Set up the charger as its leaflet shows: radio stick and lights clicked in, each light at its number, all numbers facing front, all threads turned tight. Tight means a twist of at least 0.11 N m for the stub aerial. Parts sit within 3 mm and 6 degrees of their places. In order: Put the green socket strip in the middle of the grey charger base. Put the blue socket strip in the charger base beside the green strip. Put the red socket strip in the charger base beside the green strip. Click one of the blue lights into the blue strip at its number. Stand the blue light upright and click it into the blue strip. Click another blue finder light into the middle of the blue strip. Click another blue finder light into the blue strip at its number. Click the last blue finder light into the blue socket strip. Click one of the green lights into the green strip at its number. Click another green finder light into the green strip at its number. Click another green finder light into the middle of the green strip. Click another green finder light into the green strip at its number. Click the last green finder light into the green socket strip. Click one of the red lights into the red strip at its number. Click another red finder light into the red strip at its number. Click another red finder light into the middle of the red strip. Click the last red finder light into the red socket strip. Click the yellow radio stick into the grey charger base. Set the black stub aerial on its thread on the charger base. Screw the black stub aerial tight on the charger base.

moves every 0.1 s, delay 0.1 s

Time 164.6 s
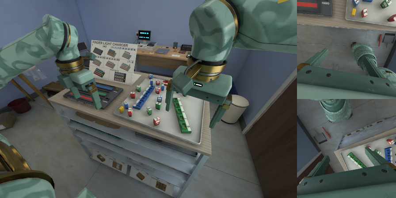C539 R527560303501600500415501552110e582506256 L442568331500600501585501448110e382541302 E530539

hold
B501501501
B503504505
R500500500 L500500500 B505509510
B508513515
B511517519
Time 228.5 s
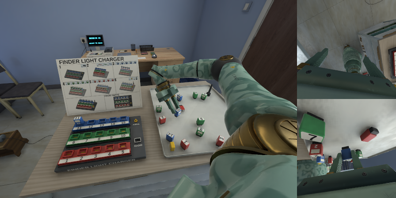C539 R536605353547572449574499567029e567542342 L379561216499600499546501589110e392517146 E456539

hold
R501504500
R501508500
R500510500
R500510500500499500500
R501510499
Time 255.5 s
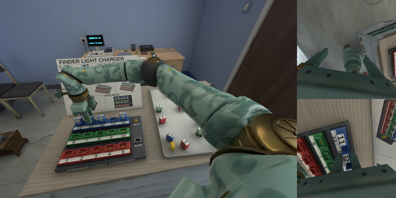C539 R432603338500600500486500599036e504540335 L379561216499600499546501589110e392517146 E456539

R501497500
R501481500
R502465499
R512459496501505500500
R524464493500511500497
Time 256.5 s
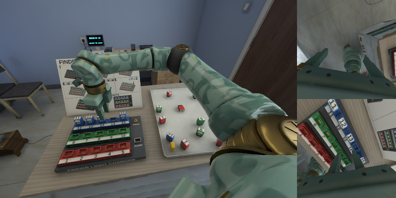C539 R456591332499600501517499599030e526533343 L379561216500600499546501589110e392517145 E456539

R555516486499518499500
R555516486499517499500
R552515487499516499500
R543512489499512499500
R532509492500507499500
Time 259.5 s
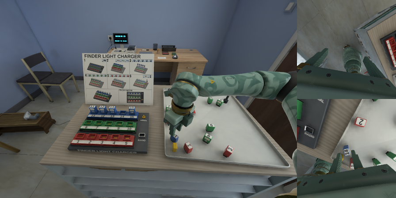C539 R527601319500600500579500561030e599541312 L384561262499600500576501565110e369517191 E478539

hold
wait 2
R500508499
R500517499
R500522500
R500522500
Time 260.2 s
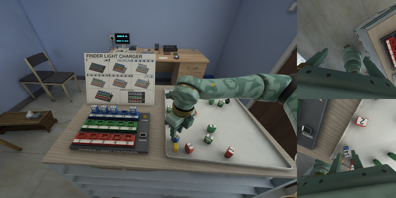C539 R528604319500600500580500560030e600543311 L384561262499600500576501565110e369517192 E479539

R500516500
R500508500500500501470
hold
hold
hold
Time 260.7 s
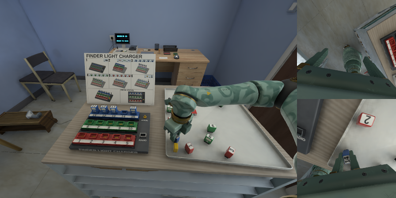C539 R528611319500600500580500560019e600547311 L384561262499600500576501565110e369517192 E479539

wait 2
R501481499
R498463500500502500500
R486459508500510500500
R473464516500519499500
R465475520499530499500
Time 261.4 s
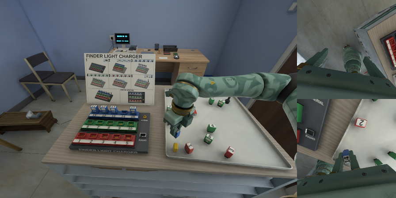C539 R525599320499600501584500555019e598542313 L384561262499600500576501565110e369517193 E479539

R462484522500539500500
R463489521500543500500
R465491520500543500500
R466492520501544500500
R467493520501543501500
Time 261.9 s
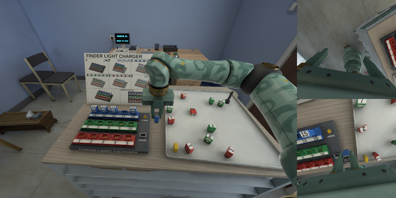C539 R506590332501600499599499487019e577540322 L384561262499600500576501565110e369517192 E479539

R466493520501544501500
R466493520501544500500
R466494520501543500500
R465495521501543500500
R463498522500543500500
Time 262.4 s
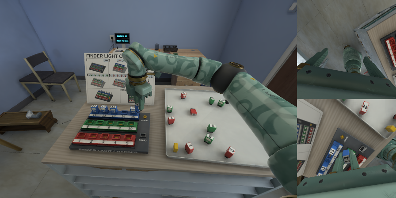C539 R487586343501600500558499418019e557541325 L384561262499600500576501565110e369517192 E479539

R464503522501540501500
R471511518501532501500
R481515512501522501500
R491511507501511500500
R498504502501503500500
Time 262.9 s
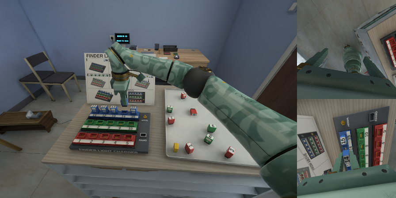C539 R471590353500600499495499400019e536544322 L384561262499600499576501565110e369517192 E479539

hold
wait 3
R501500500
hold
hold
hold
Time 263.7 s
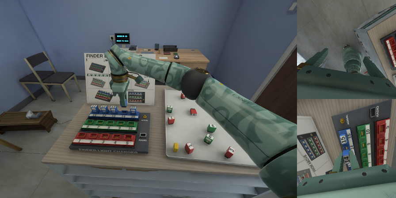C539 R470591353500600500493500400019e535544322 L384561262499600500576501565110e369517192 E479539

R498509500
R495518501
R496521501
R499519500
R501515499
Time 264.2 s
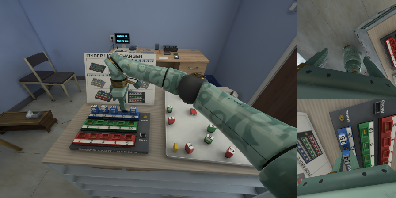C539 R469599354501600500493500400019e534548322 L384561262499600500576501565110e369517192 E479539

R501511500
R500510500
R500511500
R500510501
hold
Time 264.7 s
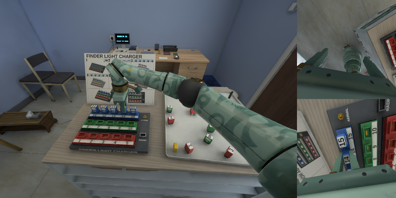C539 R469603354500600500493500400019e533551322 L384561262499600500576501565110e369517193 E479539

hold
R501501500
R501497500
R500496500
hold
